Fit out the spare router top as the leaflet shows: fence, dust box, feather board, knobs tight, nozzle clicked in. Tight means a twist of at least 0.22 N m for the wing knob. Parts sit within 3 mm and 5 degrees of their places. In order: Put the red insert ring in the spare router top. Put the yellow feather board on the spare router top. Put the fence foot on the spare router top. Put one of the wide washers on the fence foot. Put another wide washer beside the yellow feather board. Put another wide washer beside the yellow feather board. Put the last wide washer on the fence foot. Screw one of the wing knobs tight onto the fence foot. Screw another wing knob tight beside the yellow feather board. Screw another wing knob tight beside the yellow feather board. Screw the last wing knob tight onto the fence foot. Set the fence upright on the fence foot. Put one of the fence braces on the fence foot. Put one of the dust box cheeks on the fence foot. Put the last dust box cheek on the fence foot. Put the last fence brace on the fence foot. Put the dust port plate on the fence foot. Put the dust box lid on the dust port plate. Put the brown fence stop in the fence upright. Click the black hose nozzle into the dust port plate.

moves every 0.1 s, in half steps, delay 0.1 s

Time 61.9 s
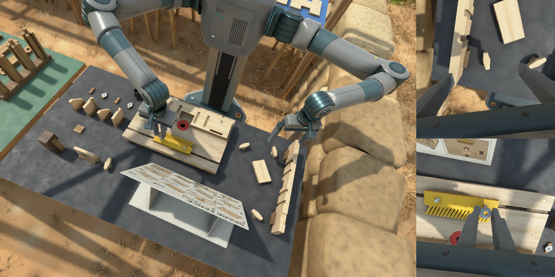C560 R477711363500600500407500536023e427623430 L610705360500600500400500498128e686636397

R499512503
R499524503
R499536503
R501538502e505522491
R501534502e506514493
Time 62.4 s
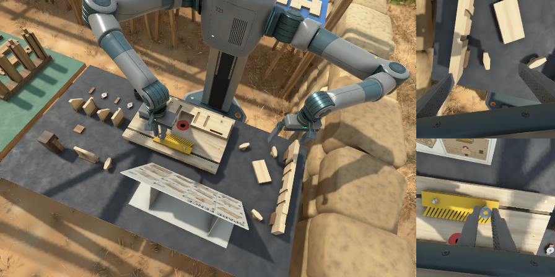C560 R477714363500600500407500536023e427625429 L610705360500600500400500498128e686636397

R499526503e506512493
R499520503
R499516503
R499512503
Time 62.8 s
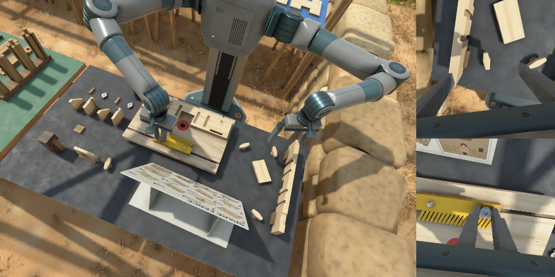C560 R477719363500600500407500536023e428627428 L610705360500600500400500498128e686636397

hold
hold
hold
hold
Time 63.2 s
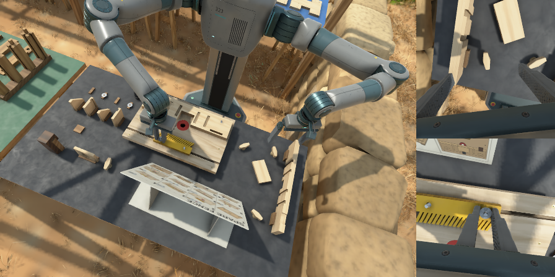C560 R477721363500600500407500536023e428628428 L610705360500600500400500498128e686636397

R499498503500500500519
hold
hold
hold
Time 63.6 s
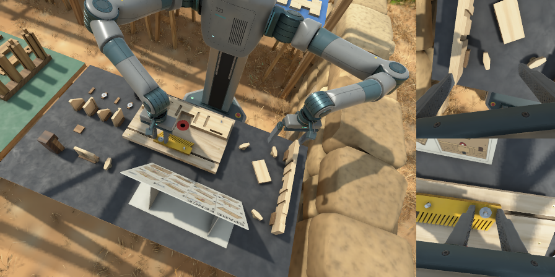C560 R477721363500600500407500536042e428628428 L610705360500600500400500498128e686636397

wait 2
R499484503
R497466503
R488446512
R474436525
R444450550
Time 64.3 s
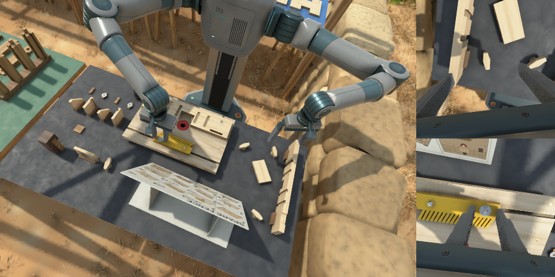C560 R477717363500600500407500536042e427626429 L610705360500600500400500498128e686636397

R414474572
R392496591e409494595
R381506601500500500503e406500607
R378512607e409502614
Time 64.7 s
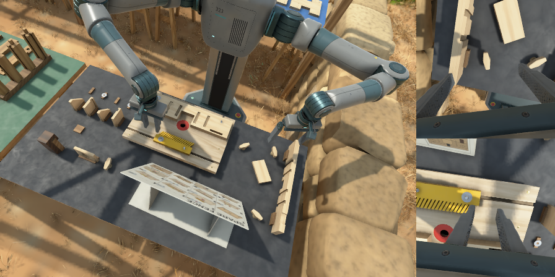C560 R466712373500600500407500536042e417622440 L610705360500600500400500498128e686636397

R378512609
R378512609
R378514607
R376514608
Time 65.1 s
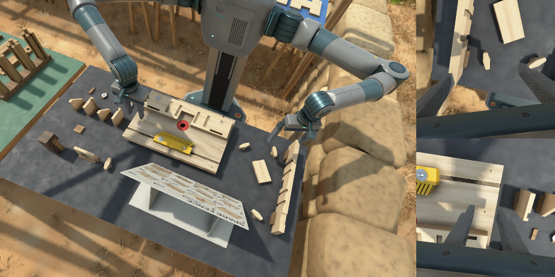C560 R447714389500600499407500536045e402623459 L610705360500600500400500498128e686636397

R376514608e442522637
R376512608e451524637
R378512607e460524637
R378514607e467530639
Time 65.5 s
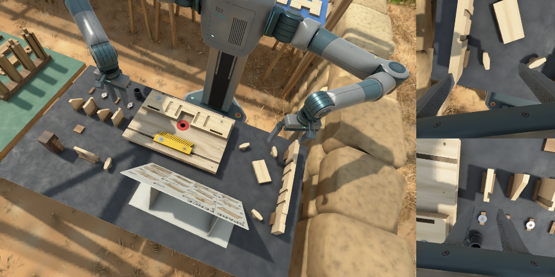C560 R427716406500600499407500536045e392627482 L610705360500600500400500498128e686636397

R381516605e476530630
R397530592
R417544573
R448554546
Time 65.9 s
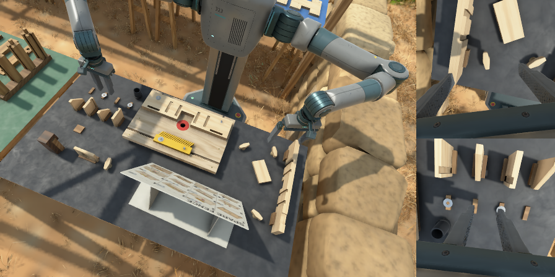C560 R408719423500600499407500536045e388632504 L610705360500600500400500498128e686636397

R474554525
R490538511
R497520503
hold
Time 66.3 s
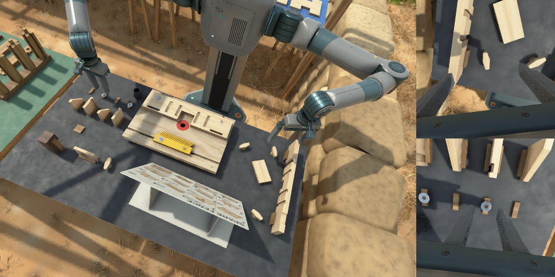C560 R402727429500600500407500536045e387636509 L610705360501600500400501498128e686636397

hold
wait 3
R503498501
hold
R503498501
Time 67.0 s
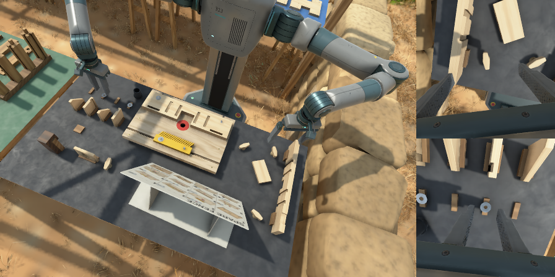C560 R401728429500600500407500536045e387636509 L610705360500600500400500498128e686636397

hold
hold
R500518500
R497534499
R497540499
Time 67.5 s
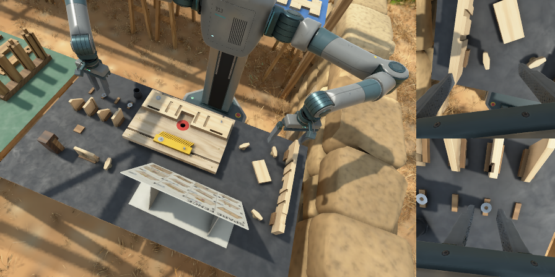C560 R402729428500600500407500536045e387636509 L610705360500600500400500498128e686636397

R500534500
R501524502
R501516502
R501510502
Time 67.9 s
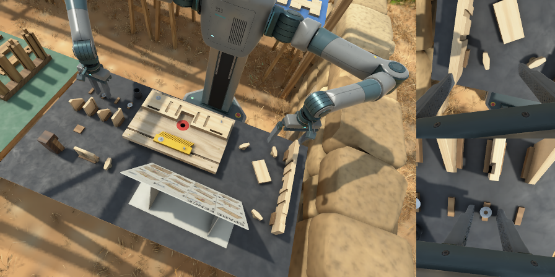C560 R401735428500600500407500536045e387638507 L610705360501600500400501498128e686636397

hold
hold
hold
R501498502500500500460
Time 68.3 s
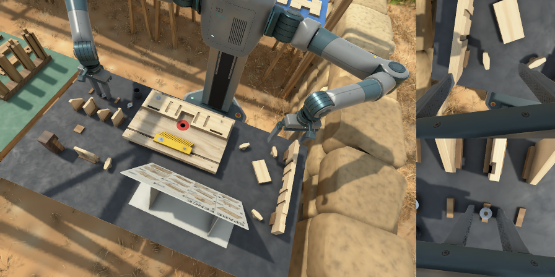C560 R401736428500600500407500536045e387639507 L610705360500600500400500498128e686636397

R501498502500500500460
R501498502500500500461
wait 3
R501486502
R501472502
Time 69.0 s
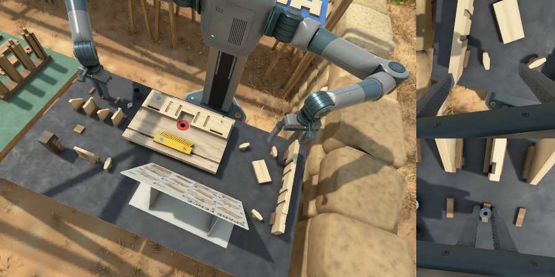C560 R401736428500600500407500536023e387639507 L610705360500600500400500498128e686636397

R503444501
R507422497e502474504
R526414484e503466488
R550422466e505462463
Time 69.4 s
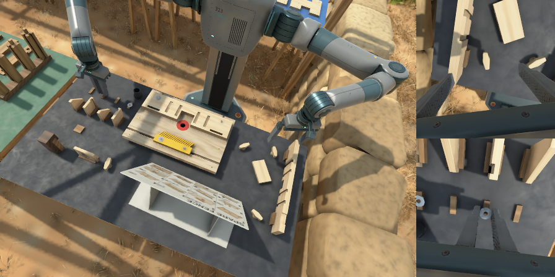C560 R402729428500600500407500536023e387637509 L610705360501600500400501498128e686636397

R583442442e510464421
R610460423e517464389
R630474409e526464365
R638480403e536466354
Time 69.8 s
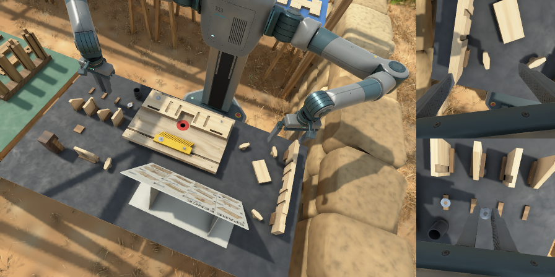C560 R412719420499600500407499536023e388631499 L610705360501600500400501498128e686636397

R642482402e545472349
R642484402e556472349
R642484402e566474351
R642484402
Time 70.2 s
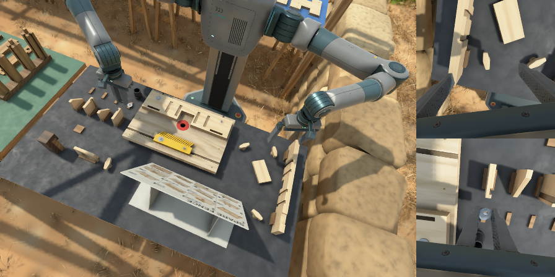C560 R434716404499600501407499536023e395626476 L610705360501600500400501498128e686636397

R642484402
R642484402
R642484402e598490369
R642484402e607492374
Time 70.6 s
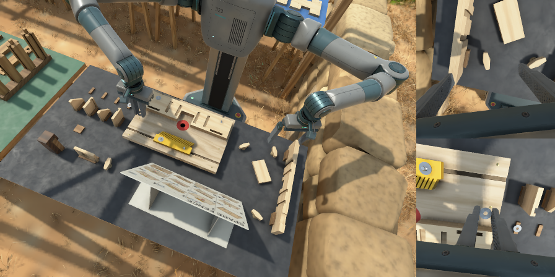C560 R456714388499600501407499536023e407623453 L610705360501600500400501498128e686636397

R642484402e615494381
R642484402e622500387
R642484402e628506395
R638486403e633512401
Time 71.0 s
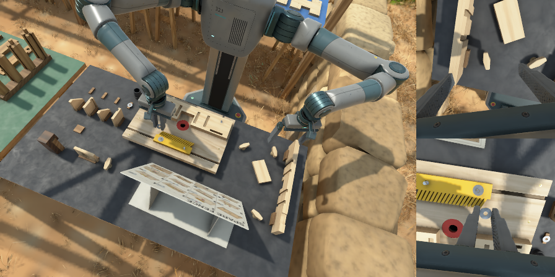C560 R478712371500600501407499536023e424621433 L610705360501600500400501498128e686636397

R625494414e623520417
R603504428e608524433
R568508456e571520458
R536506477e540514477
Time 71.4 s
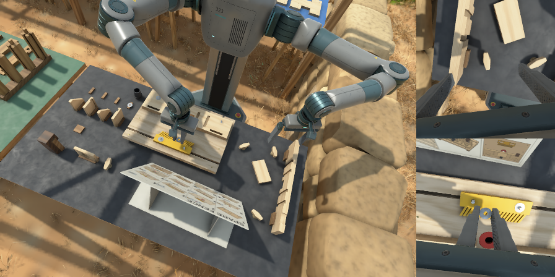C560 R497711358499600501407499536023e444623418 L610705360500600500400500498128e686636397

Re516508491
hold
hold
hold
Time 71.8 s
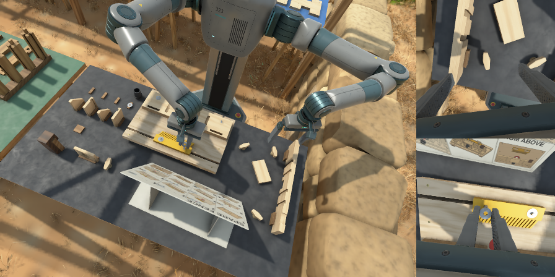C560 R503712353500600500407500536023e448624416 L610705360500600500400500498128e686636397

hold
hold
R497498503
R495498504
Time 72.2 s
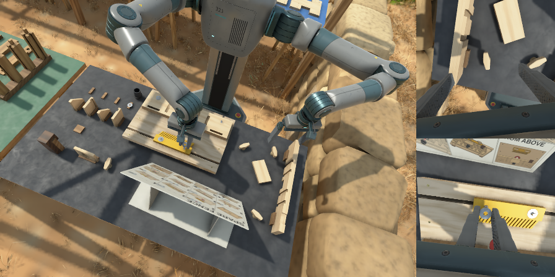C560 R503712353500600500407500536023e448624416 L610705360500600500400500498128e686636397

hold
hold
hold
R499510503
R500522504
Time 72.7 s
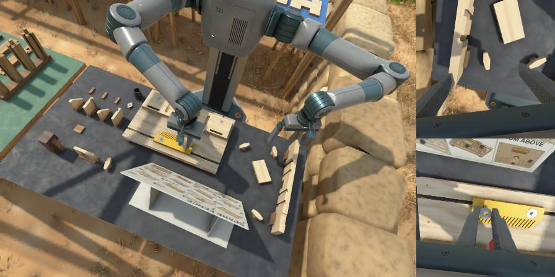C560 R503712353500600500407500536023e448624416 L610705360500600500400500498128e686636397

R500534504
R499536503
R499532503
R499524503
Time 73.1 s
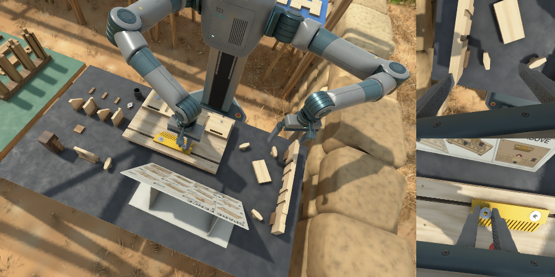C560 R503717353500600500407500536023e448627415 L610705360500600500400500498128e686636397

R499520503
R499516503
R497512503
hold
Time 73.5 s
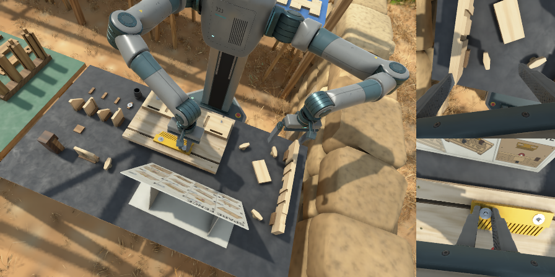C560 R503720353500600500407500536023e448629415 L610705360500600500400500498128e686636397

hold
hold
hold
R499498503500500500519
hold
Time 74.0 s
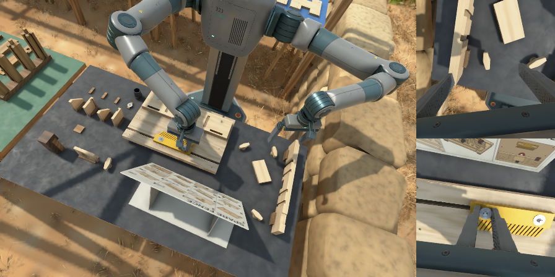C560 R503721353500600500407500536023e448630415 L610705360500600500400500498128e686636397

hold
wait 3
R499482503
R498466505
R490444511
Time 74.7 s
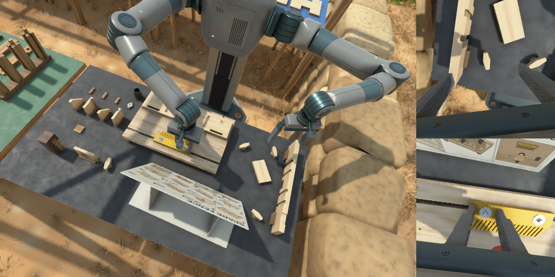C560 R503721353500600500407500536042e448630415 L610705360500600500400500498128e686636397

R474436525
R446448549e441458540
R416470576
R393490598
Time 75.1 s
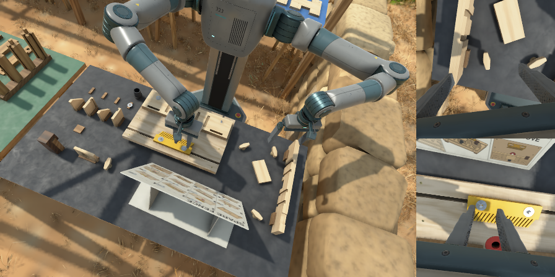C560 R499712356500600500407500536042e444624418 L610705360500600500400500498128e686636397

R382500607500500500503
R379504611
R378508613502500499500e388498602
R378508613e395500608
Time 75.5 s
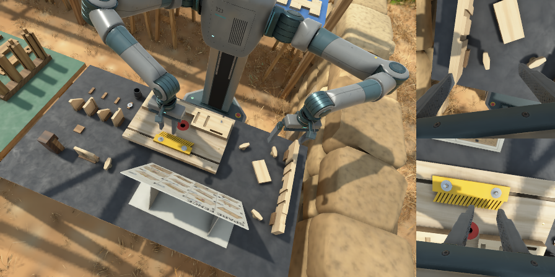C560 R482711372500600499407500536045e425621432 L610705360500600500400500498128e686636397

R378508613e400500617
R378508613
R378508613
R378508613
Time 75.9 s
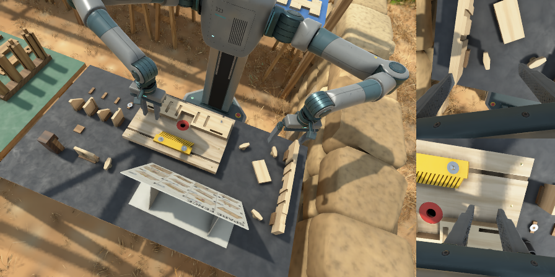C560 R463713389500600499407500536045e408621451 L610705360500600500400500498128e686636397

R379508611e426520640
R387516605e437524635
R400526594e452526617
R426548569
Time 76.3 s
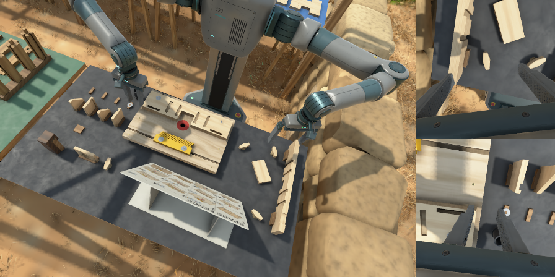C560 R444715407500600499407501536045e396624474 L610705360500600500400500498128e686636397

R454566543
R478570523
R492558510
R497534503
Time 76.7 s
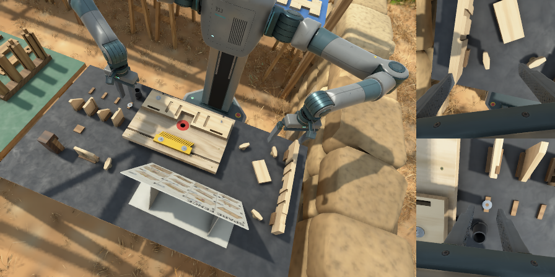C560 R435724416500600500407500536045e391630484 L610705360500600500400500498128e686636397

R499516503
hold
hold
hold
